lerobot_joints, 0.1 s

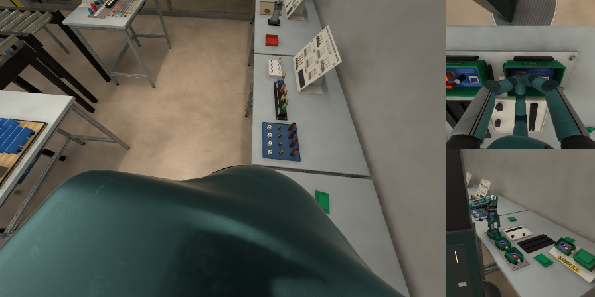R joints 78 -9 109 -40 -112 -79, 60 -228 58, -1 0 -100, 98 -18 0, 0, tips 0 -6 153, 7 4 152, -7 4 153. Torso joints 836. Base. Camera 85 28 859, 39 18 -90, 43 -90 0
{"j1.pos": 78.0, "j2.pos": -8.8, "j3.pos": 108.7, "j4.pos": -40.2, "j5.pos": -111.8, "j6.pos": -78.9, "grip.pos": 0, "thumb_x.pos": 0.0, "thumb_y.pos": -6.4, "thumb_z.pos": 152.9, "index_x.pos": 7.3, "index_y.pos": 4.2, "index_z.pos": 152.5, "middle_x.pos": -7.1, "middle_y.pos": 4.1, "middle_z.pos": 153.2, "t1.pos": 835.9, "forward.pos": 0.0, "left.pos": 0.0, "turn_left.pos": 0.0}

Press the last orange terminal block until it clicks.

{"j1.pos": 77.9, "j2.pos": -8.5, "j3.pos": 105.8, "j4.pos": -39.4, "j5.pos": -109.9, "j6.pos": -77.2, "grip.pos": 0, "thumb_x.pos": 0.0, "thumb_y.pos": 7.2, "thumb_z.pos": 145.9, "index_x.pos": -8.2, "index_y.pos": -4.8, "index_z.pos": 142.4, "middle_x.pos": 9.4, "middle_y.pos": -5.9, "middle_z.pos": 142.2, "t1.pos": 835.1, "forward.pos": 0.0, "left.pos": 0.0, "turn_left.pos": 0.0}
